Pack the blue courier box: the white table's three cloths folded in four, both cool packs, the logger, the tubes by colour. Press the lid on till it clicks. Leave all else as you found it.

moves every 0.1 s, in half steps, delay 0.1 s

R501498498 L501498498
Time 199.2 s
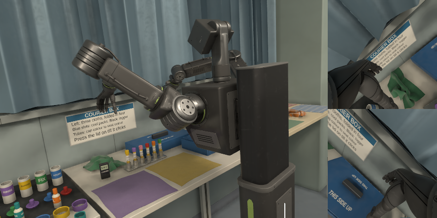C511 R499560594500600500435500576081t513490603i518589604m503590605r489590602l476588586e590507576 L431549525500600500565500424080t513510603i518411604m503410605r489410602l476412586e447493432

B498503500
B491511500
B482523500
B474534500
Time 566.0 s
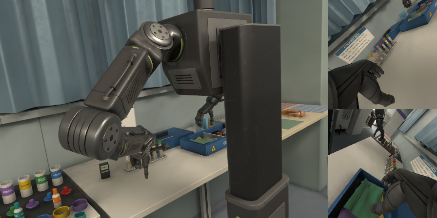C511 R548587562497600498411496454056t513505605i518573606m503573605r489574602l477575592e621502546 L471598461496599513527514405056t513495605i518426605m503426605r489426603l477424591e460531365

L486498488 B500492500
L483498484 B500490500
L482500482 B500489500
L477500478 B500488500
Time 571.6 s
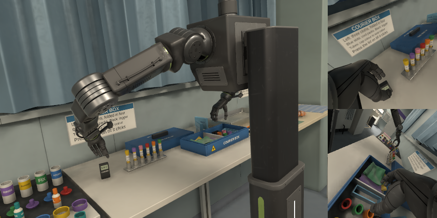C511 R571587582497600498411496454056t513505605i518573606m503573605r489574602l477575592e646502566 L426591496531594513540499408031t513481604i518437605m503436605r489435603l477434592e452521410

L479512519i500499500
hold
hold
hold
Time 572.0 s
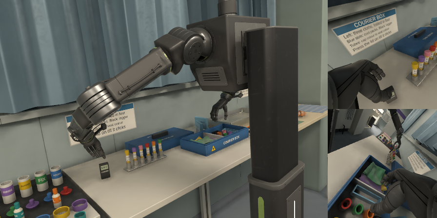C511 R572587582497600498411496454056t513505605i518573606m503573605r489574602l477575592e646502566 L422593500534593515541500409035t513484604i518436605m503436605r489435603l477434592e452524414

hold
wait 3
L503498497
hold
hold
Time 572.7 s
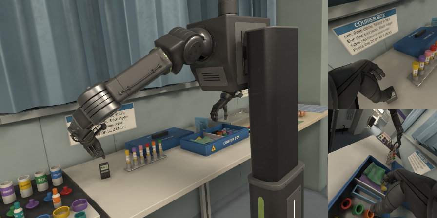C511 R572587582497600498411496454056t513505605i518573606m503573605r489574602l477575592e646502566 L422593500534593515541500409035t513484604i518436605m503436605r489435603l477434592e452524414

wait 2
L501502498m500501500r500501499l500501500
L501506498t500498500i500502500m500502500r500503499l500502500
L501514498t500495500m500501500
L501522498502500499500t500499500m500501500l500502500
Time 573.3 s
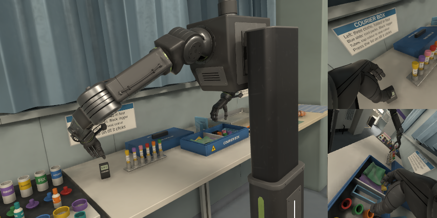C511 R572587582497600498411496454056t513505605i518573606m503573605r489574602l477575592e646502566 L422593499534593515541500409033t513484604i518438605m503438605r489437602l477435592e452524414

L501528498t500499500r500502500l500502500
L501534498t501493499i500504500m500503500r500503500l500503500
L501538498t500501500i500500501m500501500
L501538498t500495500i500502500m500501500
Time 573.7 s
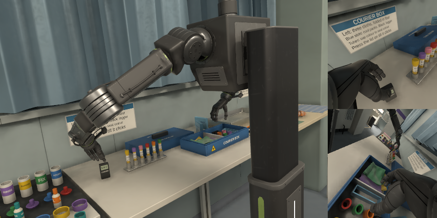C511 R572587582497600498411496454056t513505605i518573606m503573605r489574602l477575592e646502566 L422598499535592516541500409026t513479604i518440605m503439605r490440602l477438592e454528416

L501534498t499501501m500502500
L501526498t500495499i500504499
Lt500502500i500501500
hold
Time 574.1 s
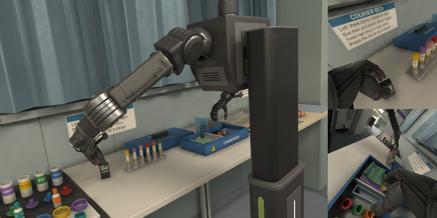C511 R572587582497600498411496454056t513505605i518573606m503573605r489574602l477575592e646502566 L422603499535592516541500409022t513477604i518442605m503441605r490441602l477439592e455531417

hold
L500500500
hold
hold
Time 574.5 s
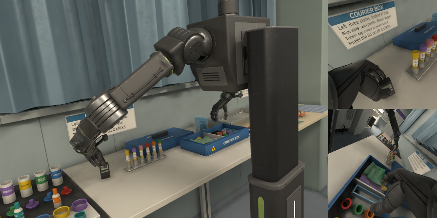C511 R572587582497600498411496454056t513505605i518573606m503573605r489574602l477575592e646502566 L422604499534593516541500409025t513480604i518442605m503442605r490441602l477439592e455531418

Lt500498500i500502500m500502500r500502500l500503500
Li500501500m500501500r500504500l500505500
Lt501492498i500504499m500502499
Lt500497500i500504500m500504500r500503500l500503500
Lt500498501r500503500l500503500
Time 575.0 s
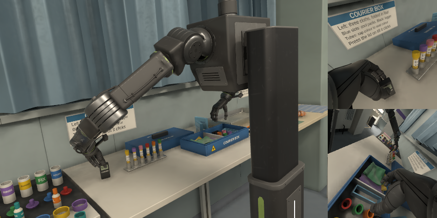C511 R572587582497600498411496454056t513505605i518573606m503573605r489574602l477575592e646502566 L422604499534593516541500409018t513475603i518445605m503443604r490445602l477443592e455531418

Lt499499501i500503501m500503501r500504500l500504500
L501498498498502501500t500497500i500504500m500504500r500504500
Lt500496500i500505500m500505500r500504500l500504500
Lt500499500i500501500m500503500r500504500l500504500
